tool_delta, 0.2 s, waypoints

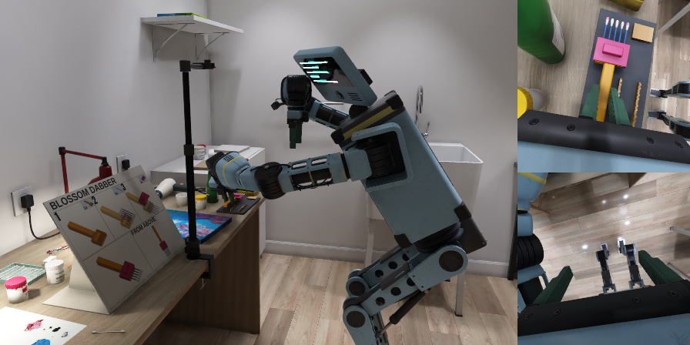R 135 258 1560, 0 100 0, 26 0 97, 110. L -125 520 1698, 16 86 48, 95 0 -32, 17. Base. Camera 556, 0 23 97, 100 1 0

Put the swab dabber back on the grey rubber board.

R500500500 L495501507500500500483 B500500500
